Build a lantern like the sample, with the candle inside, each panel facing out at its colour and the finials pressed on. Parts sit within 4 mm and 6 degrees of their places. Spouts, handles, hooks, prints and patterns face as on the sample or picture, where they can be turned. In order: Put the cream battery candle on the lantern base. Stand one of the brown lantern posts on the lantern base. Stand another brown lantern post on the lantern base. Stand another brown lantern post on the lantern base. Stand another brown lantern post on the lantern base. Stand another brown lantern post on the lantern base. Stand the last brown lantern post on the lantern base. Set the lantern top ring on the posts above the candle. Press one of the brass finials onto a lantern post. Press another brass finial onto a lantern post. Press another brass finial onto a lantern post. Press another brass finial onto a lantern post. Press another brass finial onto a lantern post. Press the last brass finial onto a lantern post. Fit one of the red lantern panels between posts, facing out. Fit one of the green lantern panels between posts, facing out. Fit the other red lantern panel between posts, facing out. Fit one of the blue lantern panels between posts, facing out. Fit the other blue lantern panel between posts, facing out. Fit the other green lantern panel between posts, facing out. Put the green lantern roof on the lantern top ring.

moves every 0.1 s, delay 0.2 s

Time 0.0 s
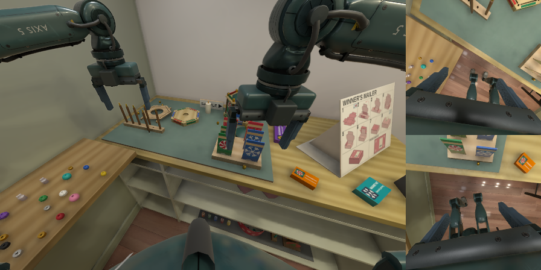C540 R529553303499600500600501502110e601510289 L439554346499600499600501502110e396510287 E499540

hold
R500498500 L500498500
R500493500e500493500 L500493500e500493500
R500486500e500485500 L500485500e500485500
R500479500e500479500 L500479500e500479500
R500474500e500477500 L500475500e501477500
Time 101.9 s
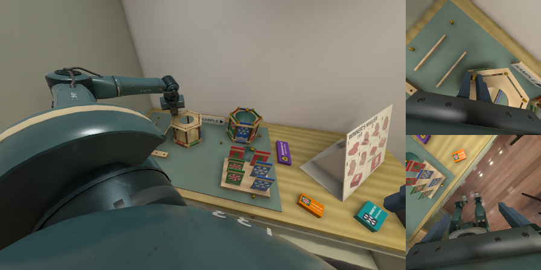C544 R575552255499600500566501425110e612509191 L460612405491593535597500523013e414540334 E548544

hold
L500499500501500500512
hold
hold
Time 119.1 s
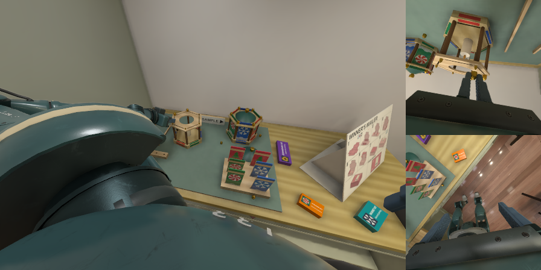C544 R575552255499600500566501425110e612509191 L462607385542562566415502553013e392538302 E548544

hold
hold
hold
L500504500
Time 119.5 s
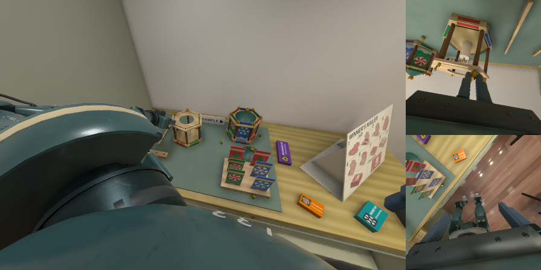C544 R575552255499600500566501425110e612509191 L461609385542562566415502553013e391541301 E548544

L499508500499500501500
L498509500498500501500
L497513499497499502500
hold
L497513500
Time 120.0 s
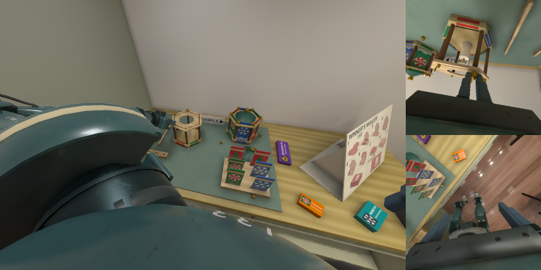C544 R575552255499600501566501425110e612509191 L461610386543562566415502553013e392541302 E548544

hold
hold
L499505500498500501500
L500501500500500500512
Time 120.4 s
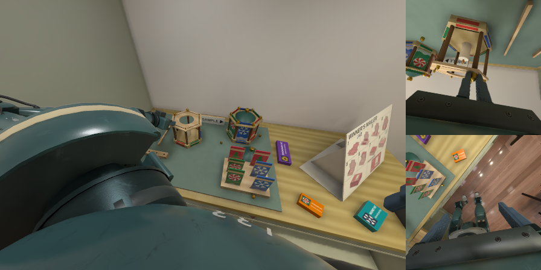C544 R575552255499600501566501425110e612509192 L461610386542562566415502552013e392542303 E548544

L501500500
L501499500
hold
hold
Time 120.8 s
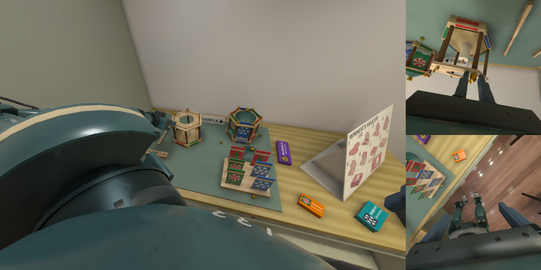C544 R575551255499600500566501425110e612509191 L461610385542562566415502552025e391542301 E548544

hold
L500498500
L501488500
L500478500499500501500
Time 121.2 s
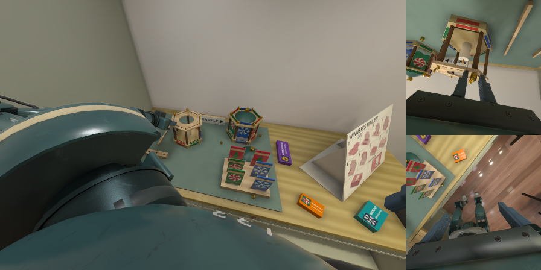C544 R575551255499600500566501425110e612509191 L462610385542562566415502552025e391542301 E548544

L499482500492500505500e505468510
L500492499484500510500e513463524
L501500498478500513500e517468529
L501502498475500514475
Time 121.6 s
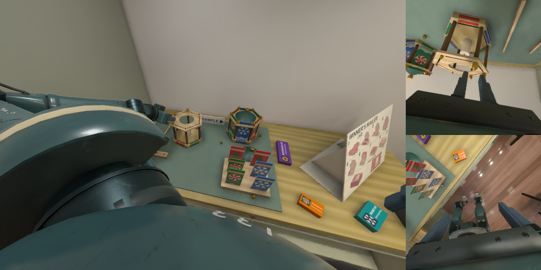C544 R575552255499600500566501425110e612509191 L461604385539569561415501552025e392534303 E548544

L501502497474500514500
L501500496473500515500
L499501495473500515500
L499501495475500515500
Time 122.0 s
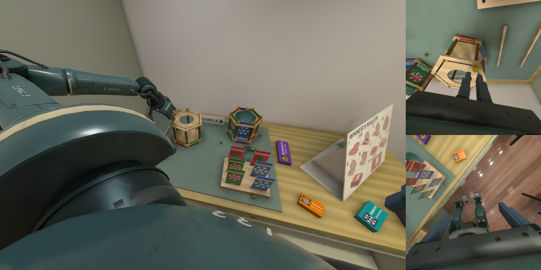C544 R575551255499600500566501425110e612509191 L461604384521593531415502552009e399526315 E548544

L500503498481500512500
L502506502489500507500
L501507503495500503500
hold
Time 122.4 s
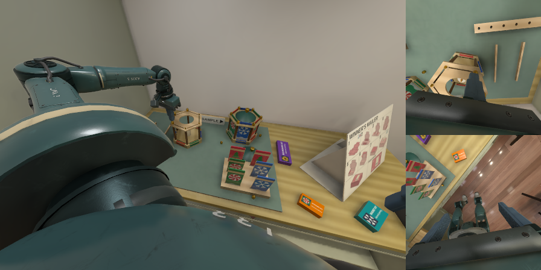C544 R575551255499600500566501425110e612508191 L461604383503600501415502553000e408534329 E548544

hold
hold
L498504502
L497509503
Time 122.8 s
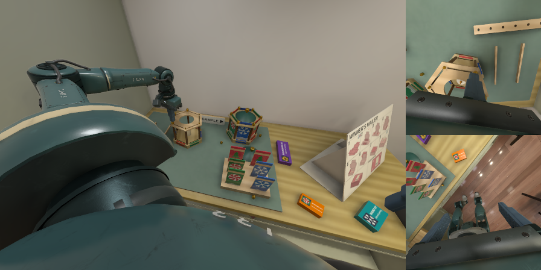C544 R575551255499600500566501425110e612508191 L461606384501600498415502553000e411536331 E548544

L497512502500500501500
L498512499499500502500
L498513499499500502500
hold
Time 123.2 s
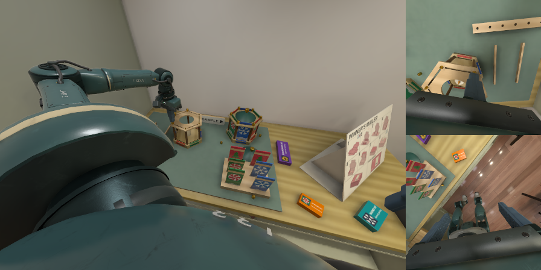C544 R575551256499600501566501425110e612509192 L460607386501600499415502552000e411536332 E548544

hold
hold
L499507499
L500502500500500500500
L500496500
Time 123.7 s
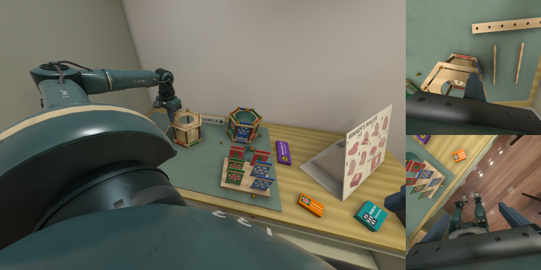C544 R575552255499600501566501425110e612509192 L460607385500600499415501552000e411536332 E548544

L500492500
L501492500
hold
hold
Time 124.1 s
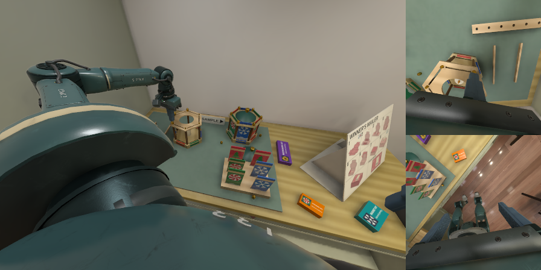C544 R575551255499600500566501425110e612508191 L460605385500600499415501552000e411536331 E548544

hold
L506491500500500500534
L516484499501501499500
L536486499502502498500
L553495497503504498500
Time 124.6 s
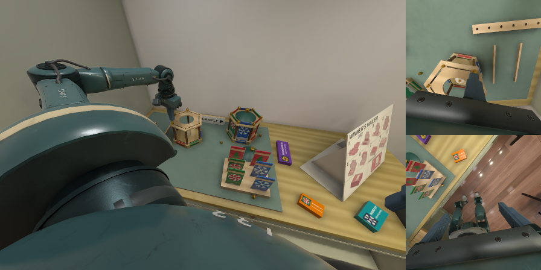C544 R575551255499600500566501425110e612508191 L461604385500600499415501552000e411536331 E548544

L563502497505505497500
L564507498506505496500
L564509498505505496500
L563511497505505496500e537517519
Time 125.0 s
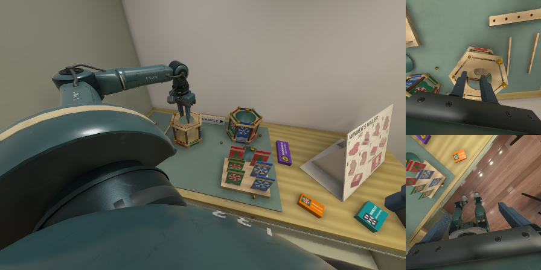C544 R575551255499600500566501425110e612508191 L480600384503600504418501557034e419541338 E548544

L561516497505505495500
L557523497505505495500
L548536498505505496500
L538547499505505496500
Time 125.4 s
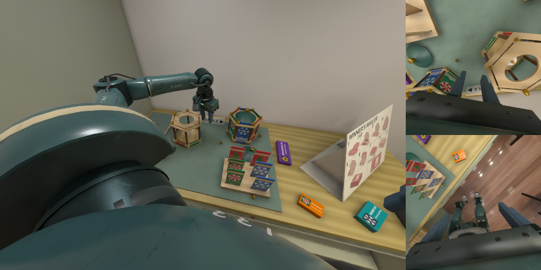C544 R575552255499600500566501425110e612509191 L510607383511599512423501564034e438552347 E548544

L525554499504504496500
L514554499503503497500
L505543500502501498500
L500531500
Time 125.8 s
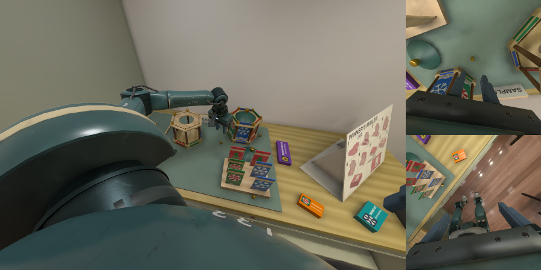C544 R575552255499600500566501425110e612509191 L524624383516597516427501568034e446559348 E548544

L499515501
hold
hold
hold
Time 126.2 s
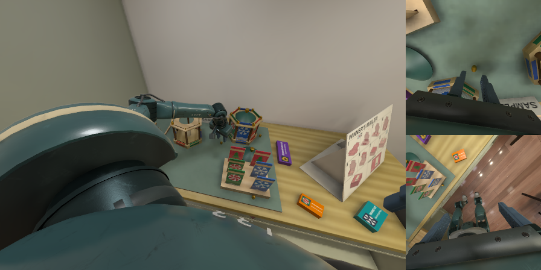C544 R575552255499600500566501425110e612509191 L526637383518597518427501569034e449565347 E548544

hold
L500508500500500501493
L501517500501500501500
L502519499
L501514499
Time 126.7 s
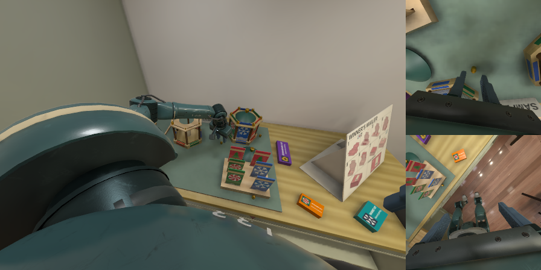C544 R575552255499600500566501425110e612509191 L526639383518597518427500569029e449565347 E548544

L500507500
hold
L500500500
L500500500500500500473
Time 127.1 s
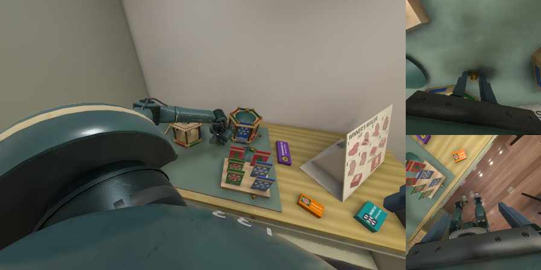C544 R575552255499600500566501425110e612509191 L526644383518597519427500569027e451568346 E548544

hold
hold
hold
hold
hold
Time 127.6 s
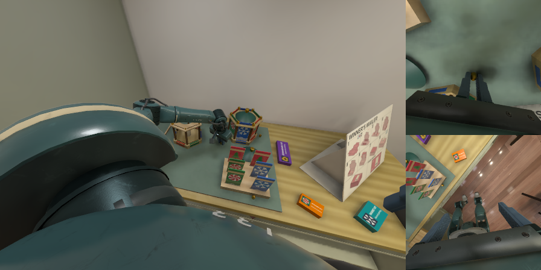C544 R575552255499600500566501425110e612509191 L526644383518597519427500569014e451568346 E548544

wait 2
L500490500
L499478501500498500500
L494464505500491500500
L488455509500484500500
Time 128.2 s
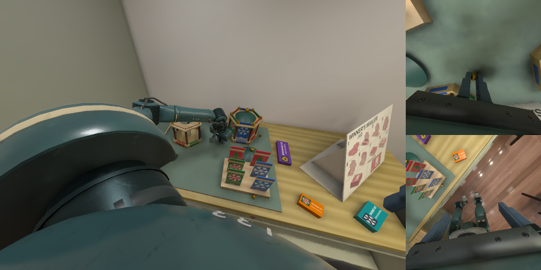C544 R575552255499600500566501425110e612509191 L526641383518597519427500569013e450567346 E548544

L481451515500479500500e486477504
L474454519500477500500
L468459524499475500500
L464463526499475500500
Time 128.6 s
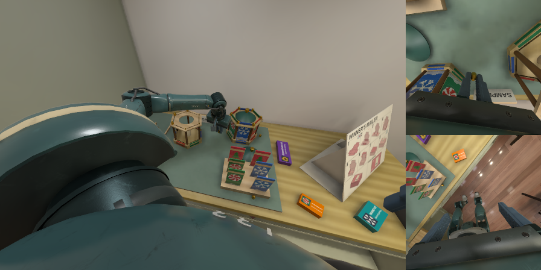C544 R575552255499600500566501425110e612509191 L520623387513597523413500549013e445560347 E548544

L463465527500475500500
L463468527500477500500
L463477526500481501500
L466488524500487501500
